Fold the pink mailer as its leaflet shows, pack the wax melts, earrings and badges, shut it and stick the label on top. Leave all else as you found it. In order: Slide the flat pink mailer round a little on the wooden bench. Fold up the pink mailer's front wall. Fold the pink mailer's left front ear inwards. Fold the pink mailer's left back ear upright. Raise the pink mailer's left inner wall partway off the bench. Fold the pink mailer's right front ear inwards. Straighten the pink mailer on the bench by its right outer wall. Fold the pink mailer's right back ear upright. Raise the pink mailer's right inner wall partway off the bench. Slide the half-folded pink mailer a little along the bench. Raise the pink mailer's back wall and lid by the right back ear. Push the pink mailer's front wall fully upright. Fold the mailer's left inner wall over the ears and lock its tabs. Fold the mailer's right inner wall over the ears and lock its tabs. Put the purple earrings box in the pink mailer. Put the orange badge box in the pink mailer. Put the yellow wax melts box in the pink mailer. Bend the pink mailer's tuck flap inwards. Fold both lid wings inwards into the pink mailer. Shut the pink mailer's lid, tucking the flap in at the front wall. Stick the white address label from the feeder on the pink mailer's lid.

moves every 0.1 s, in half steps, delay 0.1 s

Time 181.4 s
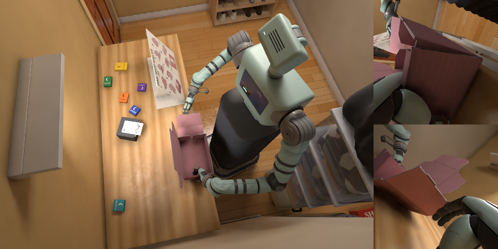C567 R495811403473579445465438429058t512504604i518574606m503575605e569770484 L505817303451586490519500402012t512475605i518449604m504451605e600773288

Lt501490497i500504499m500500499
R500498498 Lt502481494i500510497m500504498
Lt503476491i499514495m500508497
L500500500t502480492m500507497
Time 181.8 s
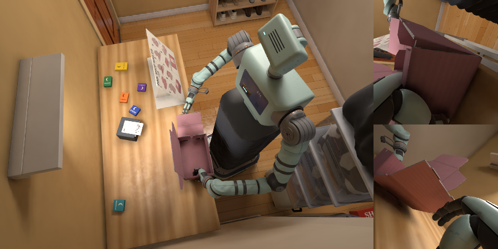C567 R495811402473579445465439429058t512504604i518574606m503575605e568770484 L505817302450586491519501402005t513469603i518452604m504451604e600773287

Lt502481492i499511495m500508496
Li500511496
hold
L500502498t502482493i500509497
L500510500t502484494i499508497m500506497
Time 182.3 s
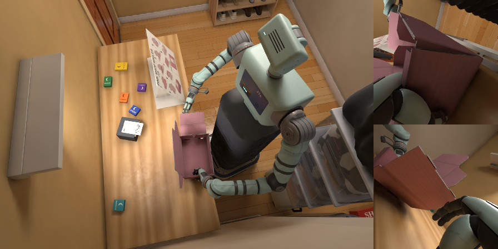C567 R495811402473579445465438429058t512504604i518574606m503575605e569770484 L505817302450586491519501402004t512469604i518453604m503452604e600773287

L498520500t501486494i499507497
L498526498t501486495i500506498m500505498
L498530498t503486495m501503500
L498528498i500505498
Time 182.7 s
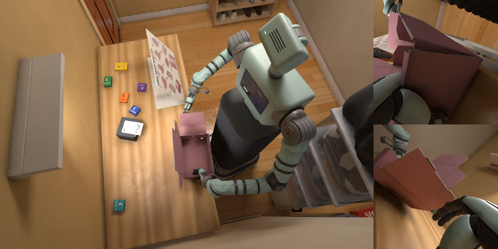C567 R495811403473579445466438429058t512504604i518574606m503575605e569770484 L505818303451587491519501402005t511470604i517454604m503452604e599773288

Lt503486495
hold
hold
Lt504487495i500504498
